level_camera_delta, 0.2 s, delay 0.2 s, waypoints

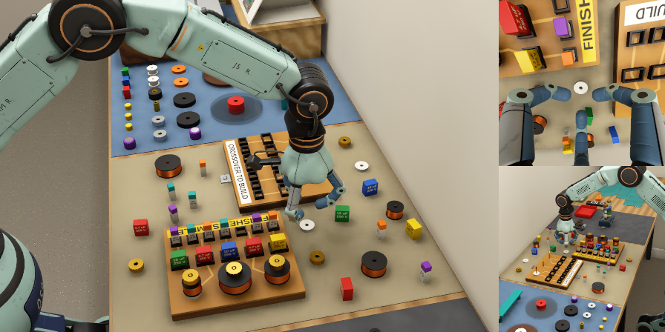R 67 759 810, 0 100 0, 46 0 89, 35, tips 0 -26 133, 22 13 132, -22 12 132. Base. Camera 809, -3 63 78, 100 5 0

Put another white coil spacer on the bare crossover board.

R501509499500500500501t500499500i500500500m500500500 B499500500
